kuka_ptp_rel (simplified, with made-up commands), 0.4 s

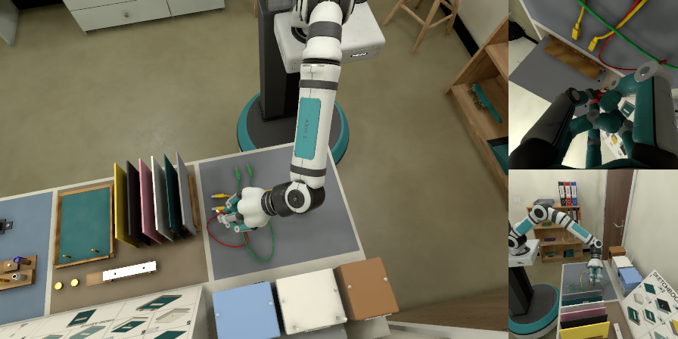R joints 18 45 82 -58 64 44, 610 -383 110, -17 -74 -65, 89 -40 22, 8, tips 0 -8 147, 26 -8 108, 7 13 148, -7 13 148, 20 6 94. Torso joints 554. Base. Camera 859 -324 927, -40 4 -91, 19 98 -4

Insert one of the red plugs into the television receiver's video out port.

PTP_REL {A1 -0.41, A2 0.45, A3 1.03, A4 -7.52, A5 -0.94, A6 -10.11}
GRIP(0.0)
